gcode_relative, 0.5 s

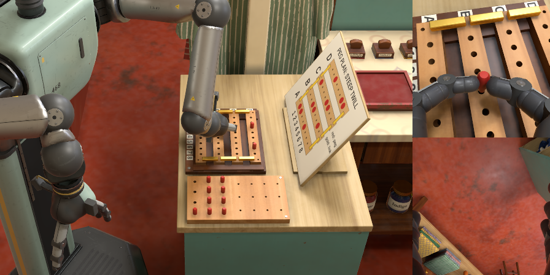R 421 -383 282, 0 0 -100, 0 100 0, 126, tips 0 -75 145, 23 74 147, 0 74 147, -23 74 147. L 415 321 37, -17 73 -66, 98 22 -2, 6, tips 0 14 129, 23 -94 135, 0 -9 131, -23 -96 135. Base. Camera 1007 -999 1300, -32 67 -67, 90 44 1

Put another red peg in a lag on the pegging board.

T2 G91 G1 X-0.3 Y0.5 Z-6.5 A-0.6 B-0.2 C0.0 S0.0
